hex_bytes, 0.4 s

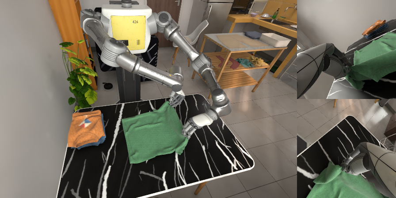R 173 627 655, -38 92 -12, 86 40 31, 0, tips 18 49 134, 27 57 136, 7 46 132, -11 52 132. L 225 628 426, -39 90 -21, 79 44 42, 0, tips 19 -49 131, 26 -61 136, 9 -56 135, -11 -52 132. Base. Camera 1461, 3 67 74, 100 -4 0

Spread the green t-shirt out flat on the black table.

7D1A038C983D8037FFFFF80080180C80080080080080080080080080079D9FB8AD8457FA7D2FFF800800800800800800800800800800800800800800800
